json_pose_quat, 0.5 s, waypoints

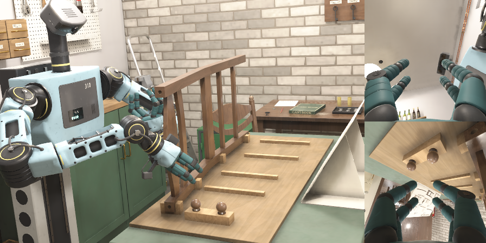R 569 -109 157, 47 54 -70, -81 58 -9, 28, tips 19 -22 131, 19 22 131, -19 22 131, -19 -22 131. L 286 131 339, -23 0 97, -97 0 -23, 58, tips 19 37 131, 19 -37 131, -19 -37 131, -19 36 131. Base. Camera 1145 -1268 599, -44 87 -22, 90 44 -7
{"right": {"position": [0.569, -0.109, 0.157], "rotation": [0.361, -0.437, 0.813, 0.137], "gripper": 0.028, "thumb": [0.019, -0.022, 0.131], "index": [0.019, 0.022, 0.131], "middle": [-0.019, 0.022, 0.131], "ring": [-0.019, -0.022, 0.131]}, "left": {"position": [0.286, 0.131, 0.339], "rotation": [0.702, -0.083, -0.081, 0.702], "gripper": 0.058, "thumb": [0.019, 0.037, 0.131], "index": [0.019, -0.037, 0.131], "middle": [-0.019, -0.037, 0.131], "ring": [-0.019, 0.036, 0.131]}, "base": [0.000, 0.000, 0.000]}

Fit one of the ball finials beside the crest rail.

{"right": {"position": [0.567, -0.095, 0.097], "rotation": [0.192, -0.613, 0.750, 0.157]}, "left": {"rotation": [0.702, -0.083, -0.082, 0.702], "thumb": [0.019, 0.038, 0.130], "ring": [-0.019, 0.037, 0.131]}}
